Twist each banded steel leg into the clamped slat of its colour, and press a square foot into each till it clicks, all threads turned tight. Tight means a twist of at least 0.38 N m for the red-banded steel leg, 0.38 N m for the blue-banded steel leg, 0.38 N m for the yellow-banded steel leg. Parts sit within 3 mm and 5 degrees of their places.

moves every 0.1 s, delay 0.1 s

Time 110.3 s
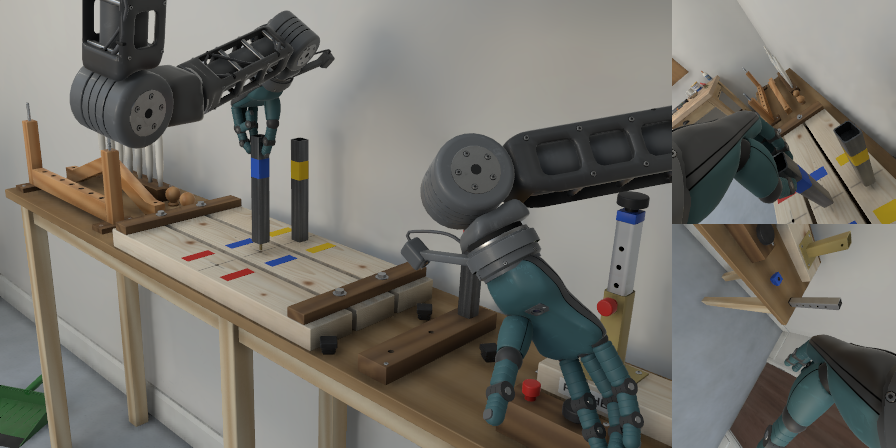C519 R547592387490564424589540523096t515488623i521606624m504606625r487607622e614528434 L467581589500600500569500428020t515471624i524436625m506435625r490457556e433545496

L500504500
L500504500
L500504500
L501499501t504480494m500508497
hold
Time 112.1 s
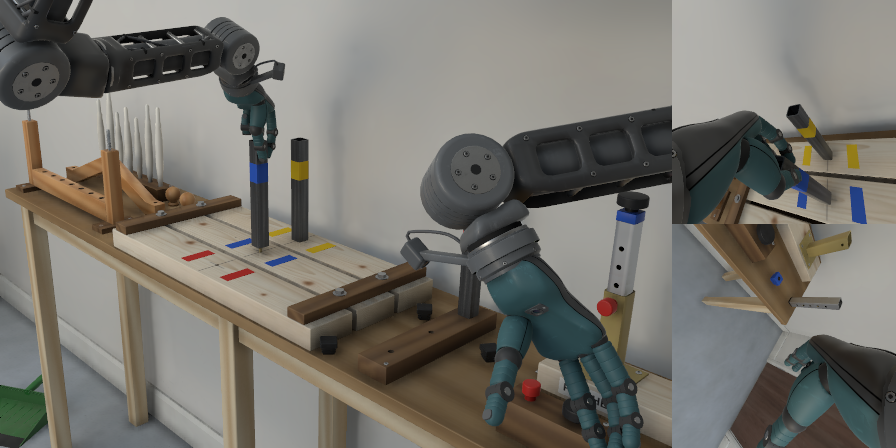C519 R547592387490564424589540523096t515488623i521606624m504606625r487607622e614528434 L468582589499600500461499408009t526464622i524441624m502439624r490457556e394525503

L501501500499545498500
L500500499499542499500t490462477i495521490
L500500499499540499500
L501500499499529499500t488462477
L500500500499514499500
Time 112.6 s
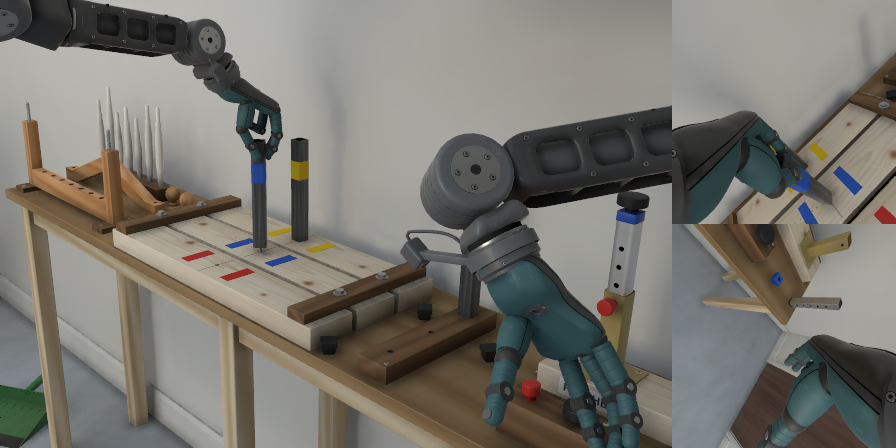C519 R547592387490564424589540523096t515488623i521606624m504606625r487607622e614528434 L468582588499600501408500460010t527463622i518438624m502439624r490457556e387512517

Lt486462477i501525489m503522487
hold
L501500500498501500500t491462479i499526489m503524487
L501501500498498500500t495483493i494509496m501511495
L500501500498493500500t500500499i493496501m499500500
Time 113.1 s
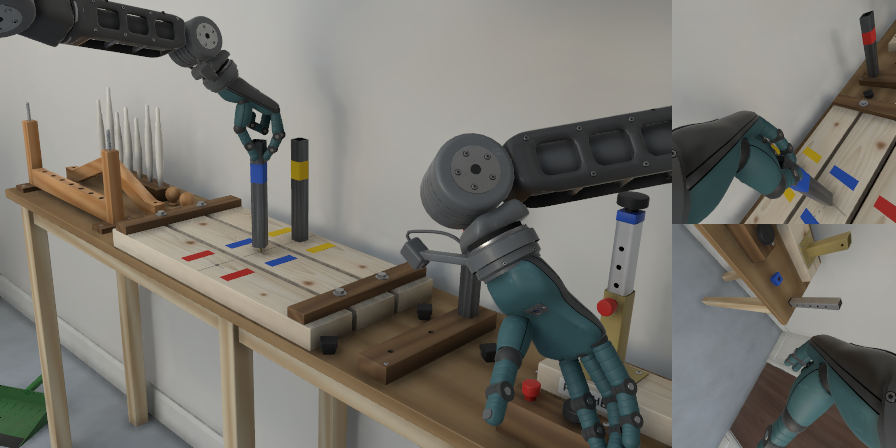C519 R547592387490564424589540523096t515488623i521606624m504606625r487607622e614528434 L468582588500600501406500465009t527464622i526442624m503438625r490457556e387512517

L499501501499485500500t500502500i496494501m499498500
L498501502499478501500t500504500i498493500m499495500
L498501502499472501500t495515501i499485500m500486500r500501503
L498501502500467501500t490518502i500483500m502486501r500502506e506518479
L498500501500464500500t489515502i502484500m503491501r500503507
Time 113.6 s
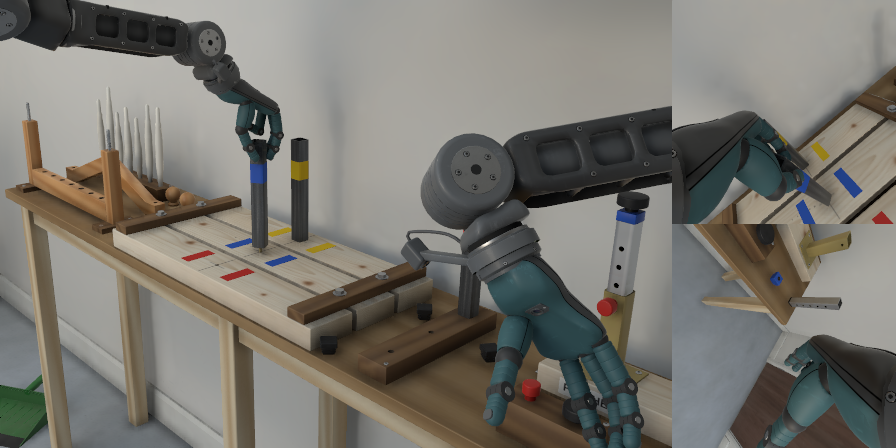C519 R547592387490564424589540523096t515488623i521606624m504606625r487607622e614528434 L467583589500600499425499433029t525473623i521428625m502430625r490458557e387516511

L498500500500462500500t493503501i503499500m504500500r500502506
L498500500501461500500i502506500r500500505
L498501499501462501500t498494500i501502500m502502500
L498501498500467501500t499487500i500510500m501511500r500500502
L499500498500474501500i500512500m500511500
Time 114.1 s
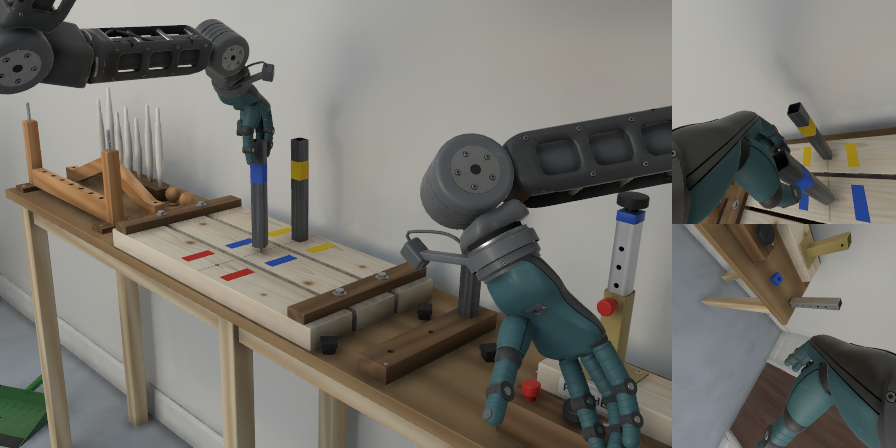C519 R547592387490564424589540523096t515488623i521606624m504606625r487607622e614528434 L465583589501600500485500401039t516479624i523423625m506426625r490459565e401532497

L500499499500484501500t500489500m500512500
L501500499500493500500t500496500i500512500m500505500
Lt500499500i500502500m500503500
Lt503479492i499510497m499508496r500500498
Lt505462481i497518492m499516491r500500497
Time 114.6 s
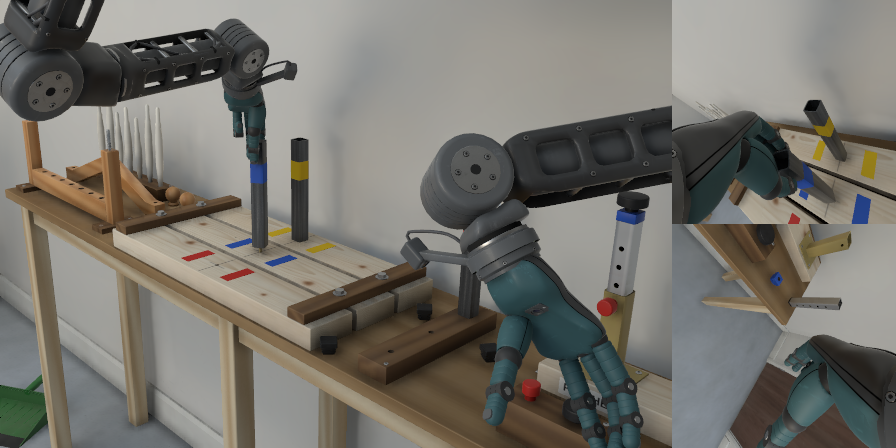C519 R547592387490564424589540523096t515488623i521606624m504606625r487607622e614528434 L465583589501600500506500400019t515471625i524435626m506439625r490460566e405535495

Lt506458477i497522491m499517491
L501500501500505500500t507458475i496526489r500500497
L501500503500518500500t507458475i495528488m499511494r500500497
L502500504500532500500m500508496
L503500505500544499500t505458474i494529487m500503499r500500497
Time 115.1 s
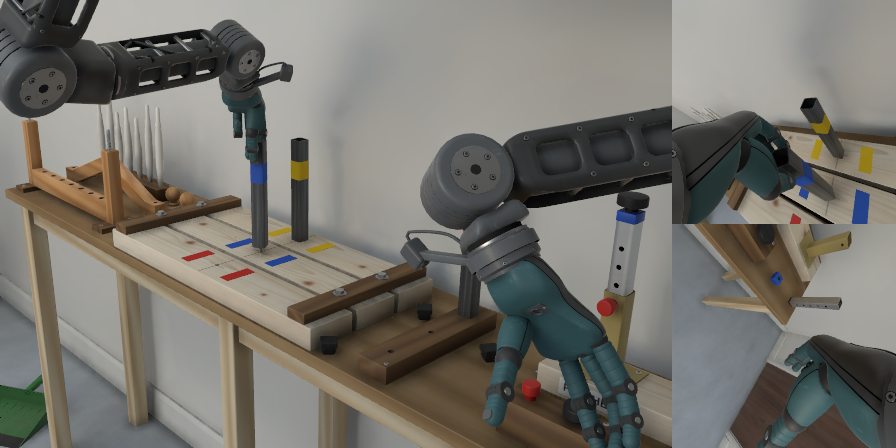C519 R547592387490564424589540523096t515488623i521606624m504606625r487607622e614528434 L465583588500600500489500401008t517466623i526433626m505452619r490460561e398530498

L505500505499550499500m500499501
L505500504500547499500m500498502r500499497
L506500504500543498500
L506500503500541498500t502458474i498532486m501496502r500499498
L507500503500540499500
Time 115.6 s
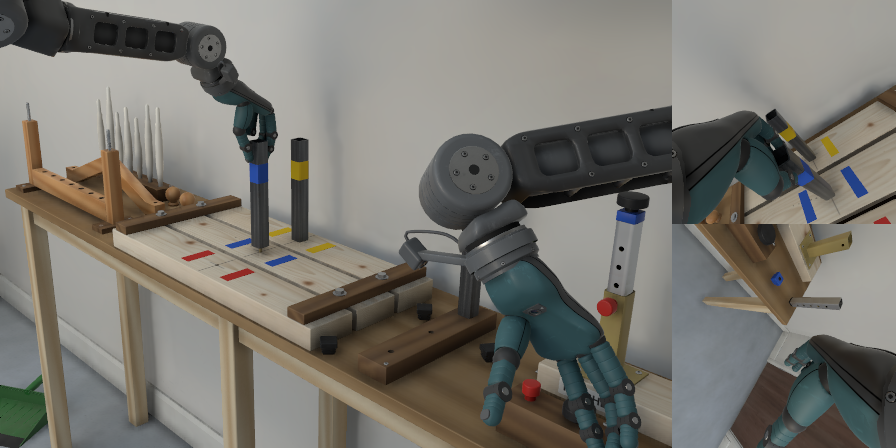C519 R547592387490564424589541523096t515488623i521606624m504606625r487607622e614528434 L465583590499600499420499440008t519465623i522432626m505453619r490459557e386511516

L508500502500541499500
L509500500500546499500t500459474m500496502r500499499
L509500499500551499500
L510500497499553499500
L510500496499554499500
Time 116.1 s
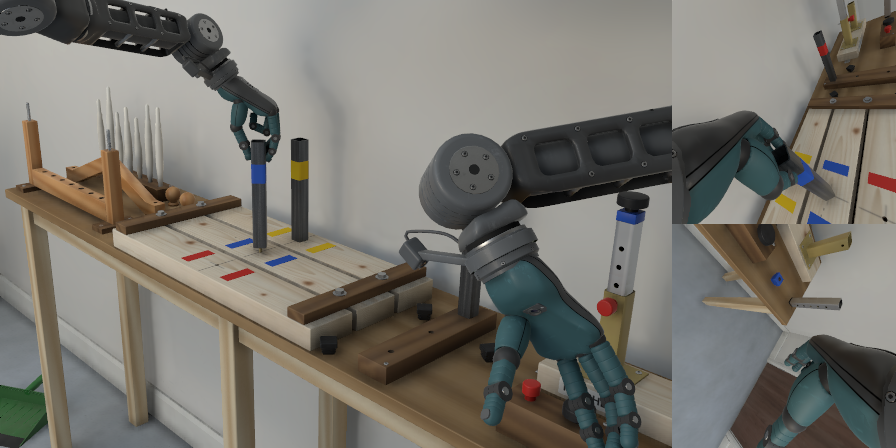C519 R547592387490564424589540523096t515488623i521606624m504606625r487607622e614528434 L466583591499600500401499517008t519465623i522431626m505452619r490458556e397514529

L509499494499551500500t500459475m501496503r500499500
L507499493499543500500t500465482i498527490
L505499494499514500500t499486495i500511497m500499501
L503500495499481500500t500501500i500499500m500499499r500501500
L501500497500460499500t500502500i500496500m500497500
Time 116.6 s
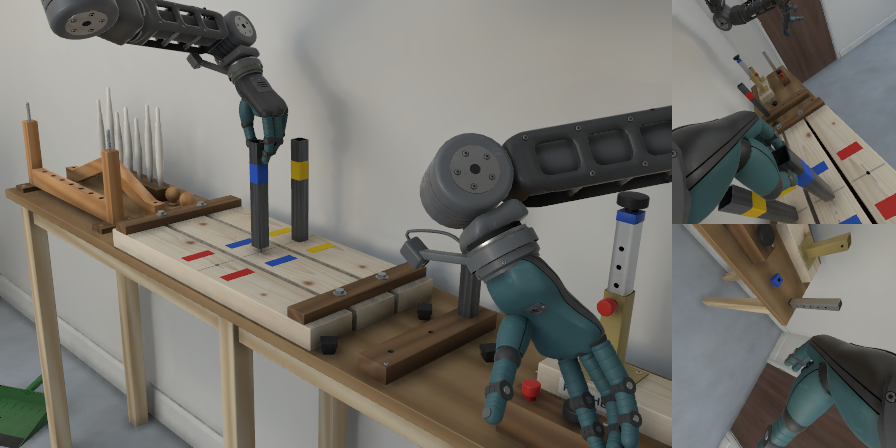C519 R547592387490564424589540523096t515488623i521606624m504606625r487607622e614528434 L468583590499600500421499561011t517468624i522432626m505452620r490457556e405515536

L499500498500451500500t501503499i499494500m500494500e463495470
L497501498500448500500t501513500i500485500m500477504r500501504
L496501498500448500500t501515500i501491500m500471505r500501505
L497500498501450499500t500514500i502498500m501474504r500501505e474493470
L498499499501452499500t499506500i502504500m501491502r500501506e486508464
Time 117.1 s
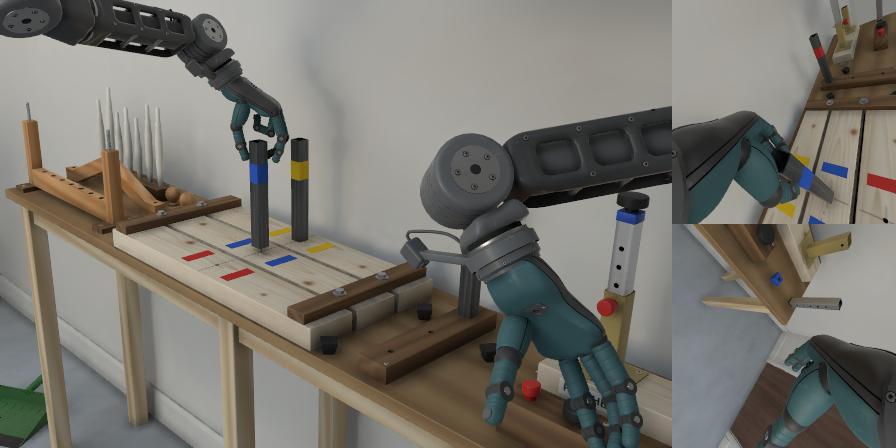C519 R547592387490564424589540523096t515488623i521606624m504606625r487607622e614528434 L467584590498600499401498483044t517482624i522420626m505427624r490459560e389512521

L499500499501454499500t499499501m501501501r500501505e501526457
L499501498500455500500e511533457
L498500498500454500500t499497500r500500502
L498499498501451501500t499498500
L498499497501448501500
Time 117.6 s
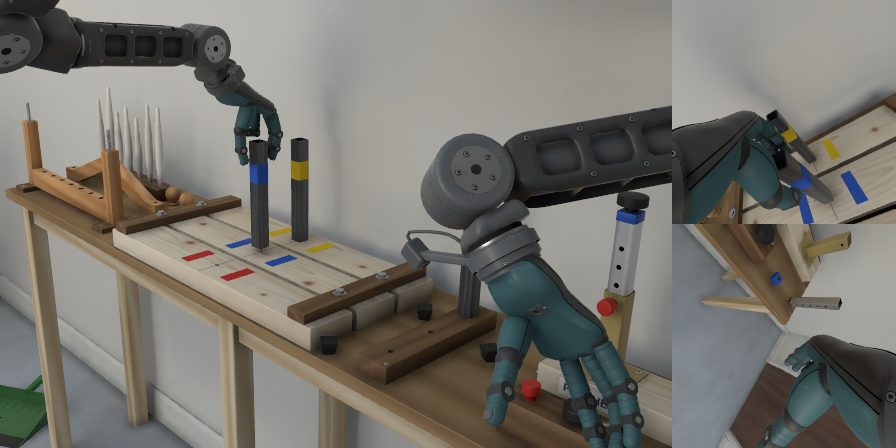C519 R547592387490564424589540523096t515488623i521606624m504606625r487607622e614528434 L466583589500600499448499414044t515483625i524424626m506424625r490460566e396528499

L500500497500446501500
L500500497500446501500t500499500i500502500m500501500
L502499497500446501500t501491499i499506499m500504499r500500499
L502499496500448501500t500494500i500507500m500506500r499500500e564519499
L503499497500453502500t500488500i500513500m500512500r499500500e540509517
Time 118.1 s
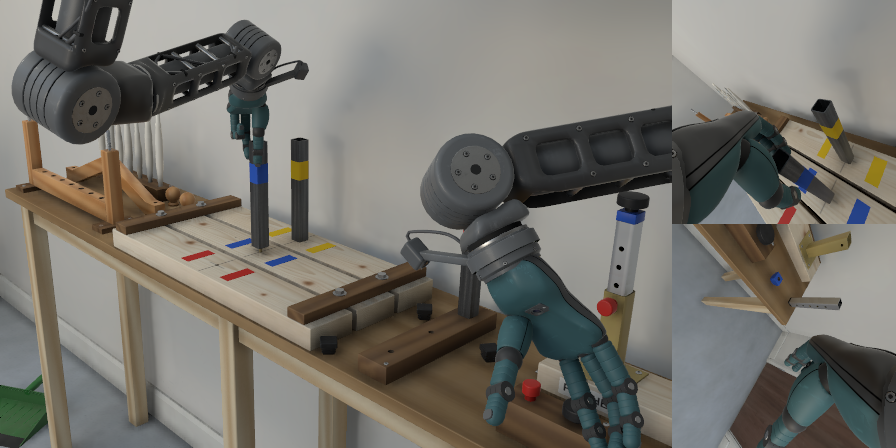C519 R547592387490564424589540523096t515488623i521606624m504606625r487607622e614528434 L465583587502600500543499410036t515478624i524427625m506426625r490460566e428544489

L502499498500462502500t499490500i500511500m500511500r500500501e522503525
L501499499500478501500t500492500i500502500
Lt501487496i498507497m500505497r501500499
Lt504470486i497516493m499512493r500500497
Lt506459475i496527488m499517489
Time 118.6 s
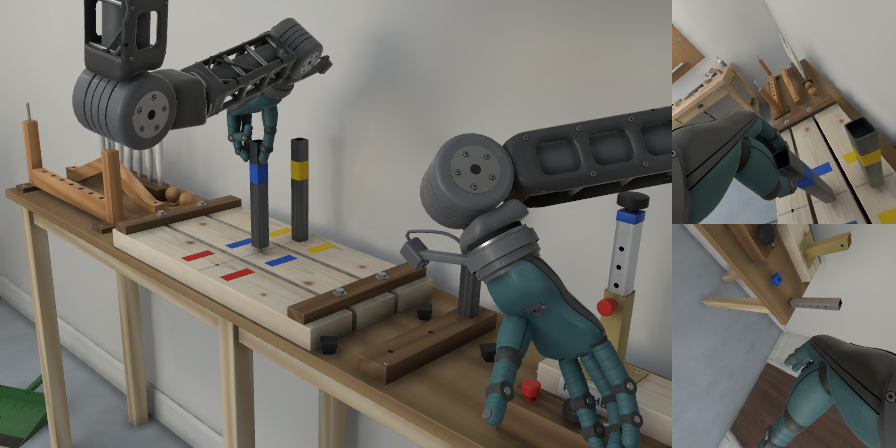C519 R547592387490564424589540523096t515488623i521606624m504606625r487607622e614528434 L466583586501600501579500438017t515468624i524433626m506438624r490460566e434545495

L500500501499504500500t506462477m499514492r500500497
L499499502499517500500t507461477i495533486m500510497r500500497
L498499503500531500500i495534485m500504500e461492496
L497500505500543499500m500502501r500500497
L498501506500551499500t504460476r500499497
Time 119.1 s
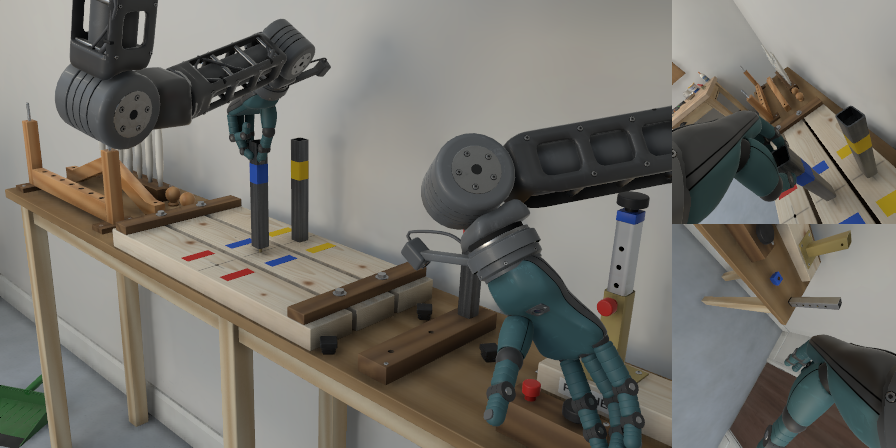C519 R547592387490564424589540523096t515488623i521606624m504606625r487607622e614528434 L465583586500600500556500417009t517465623i525432625m505449619r490460561e421542493

L499501506500554499500t504459475m500500501e436470509
L500501506500555499500t503459475r500499497e438462520
L502501506500555499500e444456529
L503502505500554499500
L504502505499549499500m500499501r500499499
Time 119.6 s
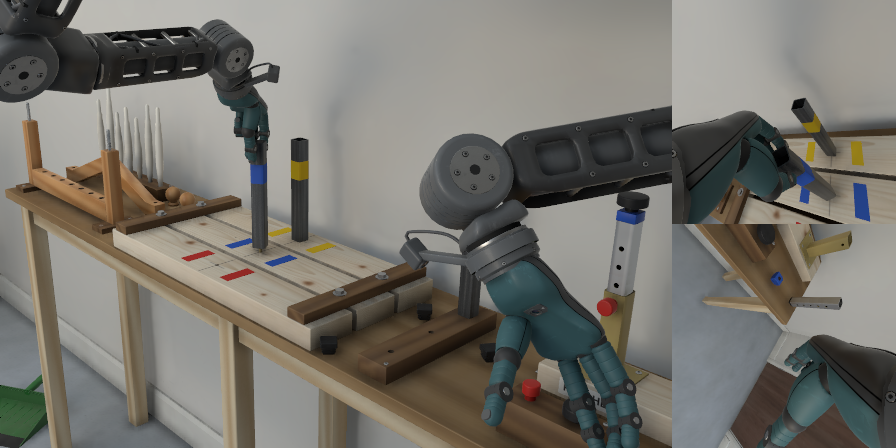C519 R547592387490564424589541523096t515488623i521606624m504606625r487607622e614528434 L465583588499600500463499407009t517465623i524432625m505449620r490459557e391522504

L504501504499545498500
L504501503499542498500
L505501503500540499500
L505501502500539499500
L506501501500542499500
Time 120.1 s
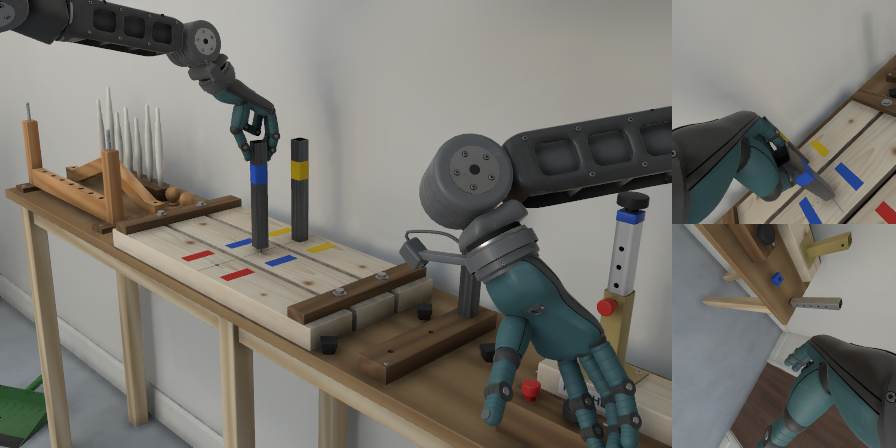C519 R547592387490564424589540523096t515488623i521606624m504606625r487607622e614528434 L466583590499600500408499460010t517465623i524432625m505449621r490458556e387510520

L507501500499547499500
L508501499499551500500t502459475i495534484m501499501r500499499
L508501497499554500500
L507501496499553499500
L506500495499549499500
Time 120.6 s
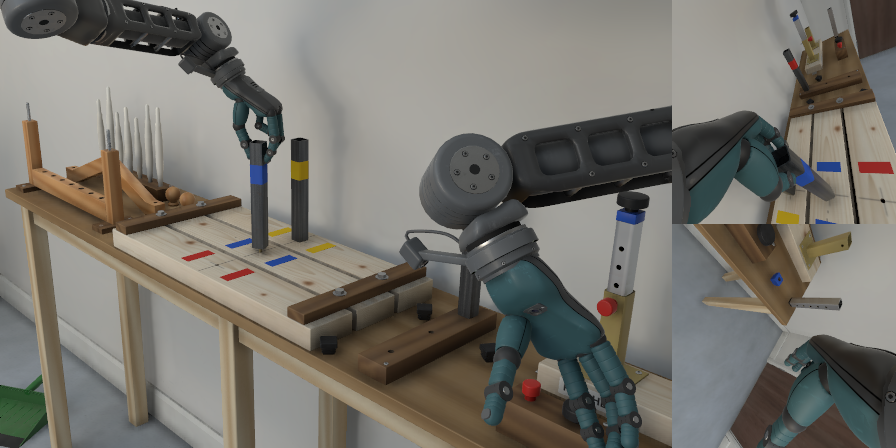C519 R547592387490564424589540523096t515488623i521606624m504606625r487607622e614528434 L467583591499600500411499545010t516465623i524432625m506448621r490457555e403514534

Lt500477490i497518494
L503500496499494500500t501500500i499500500
L501501497500467500500t500502500i500498500m500498500
L499501498500453500500t501503500i500495500m500495500
L497501499500449500500t501510500i500489500m500484502r500501503e463492470
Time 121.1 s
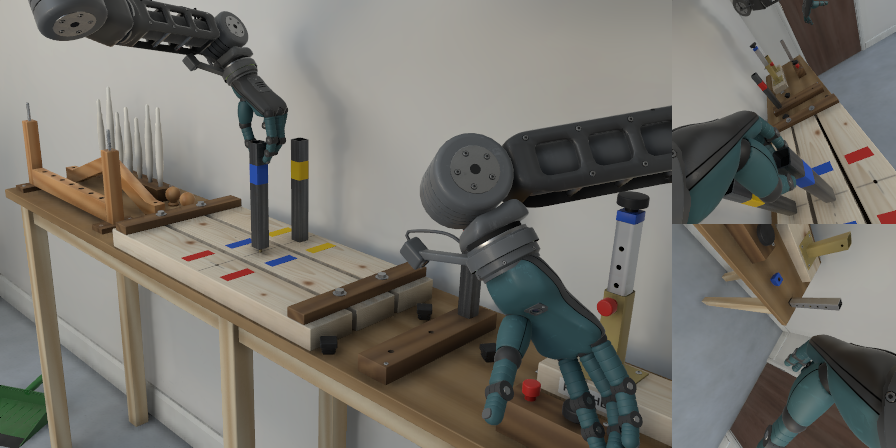C519 R547592387490564424589540523096t515488623i521606624m504606625r487607622e614528434 L468584591499600501411499545015t514469623i524431625m506447621r490457555e399515531

L496501499500448500500t502515501i500488500m500476503r500501505
L496500499500450500500t501516501i500495500m500477503r500501506
L498500498500453499500t500508501i500502500m500490502r500501505e482502468
L499499498501455499500t499501500i500504500r500501505e496521459
L499500497501455500500t500497500r500501504e506531456
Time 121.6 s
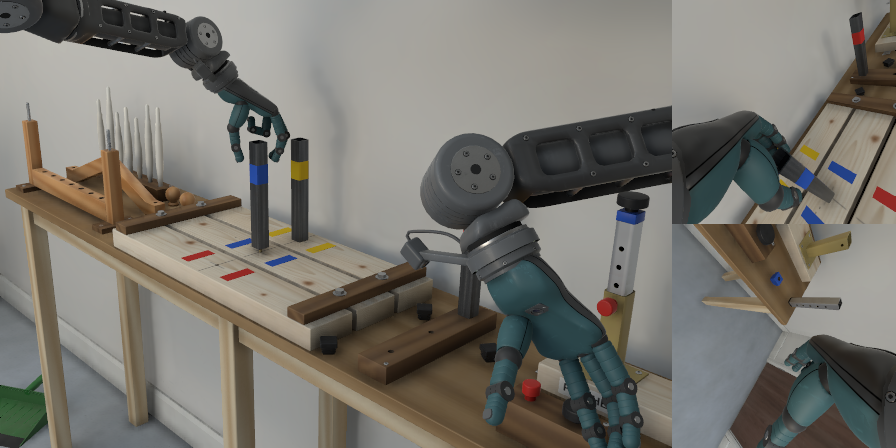C519 R547592387490564424589540523096t515488623i521606624m504606625r487607622e614528434 L466584590499600499410499457048t516485624i524423626m506422625r490458562e388515514

L498500498501455500500r500501503
L498500499500453500500e526537460
L499500498500450501500
L500500496500447501500
L500499497501446501500i500502500m500501500
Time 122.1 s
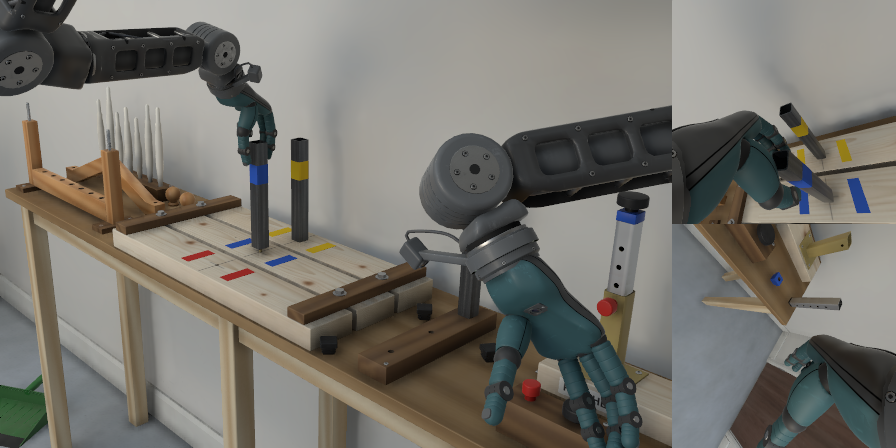C519 R547592387490564424589540523096t515488623i521606624m504606625r487607622e614528434 L466584589501600499475499403043t515482624i524424626m506424625r490460566e404535493

L501499497501446501500t500496500i500503500m500502500
L502499497500446502500t501484497i499508498m500507498r500500498e568524493
L503500497499450502500t499489500i500511500m500511500r500500501e551513510
L503500498499457501500t499490500i500511500m500511500r500500501e529505524
L501499498500471501500t499494501i500498501m500510501e515501521
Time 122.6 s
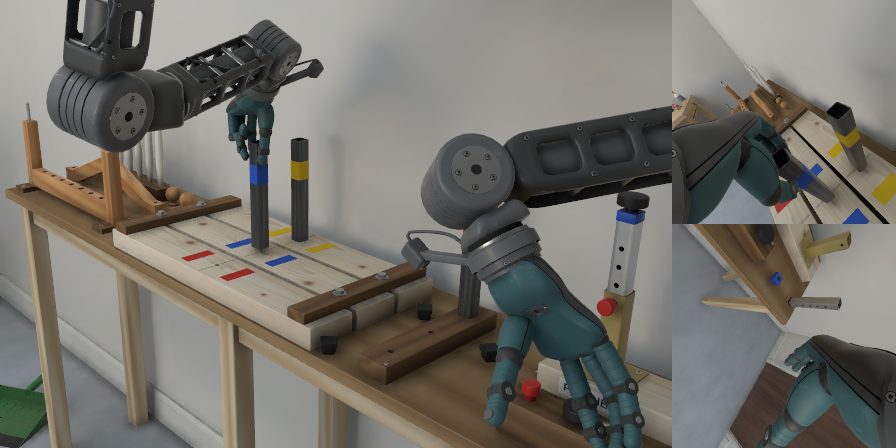C519 R547592387490564424589540523096t515488623i521606624m504606625r487607622e614528434 L466584587501600500565499424024t515471623i524432625m506432625r490460565e432545493

L502500498500487501500t501493498i499504498m500503498r500500499
Lt504474489i498513495m500509494r500500497
Lt504471486i498519493m500510494
Lt504474488i498519494m500509496r500500497
L499499502500511500500t504469485i496525491m500509497r500500497
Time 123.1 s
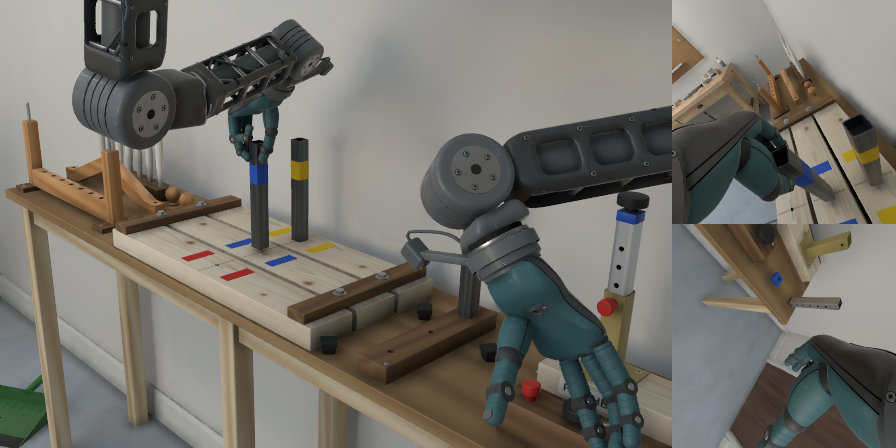C519 R547592387490564424589540523096t515488623i521606624m504606625r487607622e614528434 L466584586500600500578500438013t515465622i524432625m506442621r490460563e434545495

L498500503500527500500t505466482i496528490m500508498
L497500504500543500500t505461477i496530488m500508497r500500497
L498501506499554499500t504459476i496530488r500500497e434478502
L499501507499560499500t503459475i495530487m500503499e428467511
L500501507500562499500m500502500r500499497e431458521
